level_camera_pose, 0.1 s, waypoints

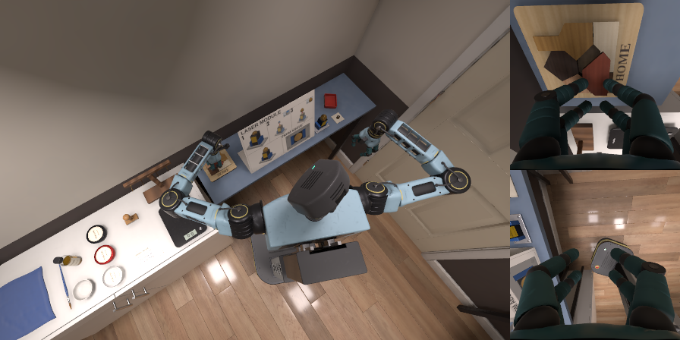R 484 1001 499, 0 100 0, 51 0 -86, 42, tips 19 -29 131, 19 29 131, -19 29 131, -19 -29 131. L -221 1141 476, -14 99 -9, 52 0 -85, 19, tips 18 19 131, 19 -17 130, -19 -12 129, -19 15 129. Base. Camera 1206, 0 93 36, 100 0 0
R621750375500600500551500414042t500500500i500500500m500500500r500500500 L445785369486599491552500415019t500500500i500500500m500500500r500500500 B500500500

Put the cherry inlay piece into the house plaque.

Ri500501500 L444789371485599492554502416004t500496499i500504499m500502499r500499500
